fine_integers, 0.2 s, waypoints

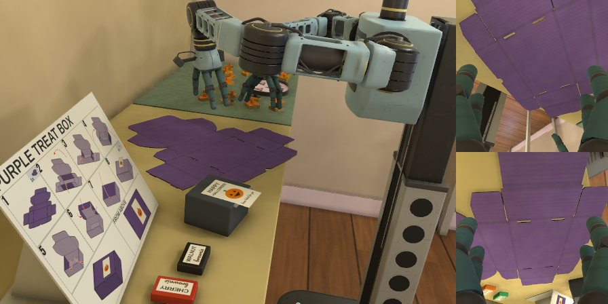R 375 -202 977, 5 27 -96, -87 49 9, 112, tips 19 -66 131, 19 66 131, -19 66 131, -19 -66 131. L 493 44 1046, -15 -9 -99, 57 -82 -1, 112, tips 19 66 131, 19 -66 131, -19 -66 131, -19 66 131. Base. Camera 259 1224 1406, 13 -91 -40, -98 -18 8
37488,-20190,97687,-14708,25503,3075,11170,1858,-6587,13115,1857,6572,13121,-1857,6570,13121,-1857,-6572,13121,49288,4422,104589,29508,9237,-2590,11170,1855,6610,13105,1857,-6606,13105,-1857,-6606,13105,-1857,6613,13102,0,0,0

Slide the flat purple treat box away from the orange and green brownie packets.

37459,-20352,95316,-14703,25517,3096,11170,1858,-6583,13116,1857,6567,13123,-1857,6567,13123,-1857,-6567,13122,53857,9868,100750,27313,13983,-3765,11170,1855,6610,13105,1857,-6606,13105,-1857,-6606,13105,-1857,6613,13102,-7,4,1
